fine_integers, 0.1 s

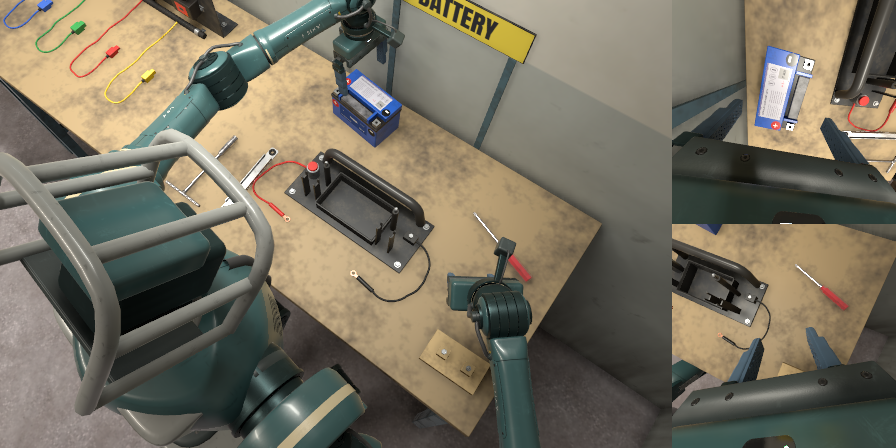R 435 -216 965, 35 35 -87, 70 -72 0, 60. L 630 257 951, 0 -10 -100, -100 -3 1, 110. Base. Camera 100 -263 1861, 24 30 -92, 72 -69 -4
43523,-21609,96516,-26494,-10714,-7044,5988,62972,25718,95104,21963,-21411,1022,11000,0,0,0

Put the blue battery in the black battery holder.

43524,-21596,96564,-26505,-10699,-7046,5988,63012,25699,94795,21968,-21399,1031,11000,-9,0,1
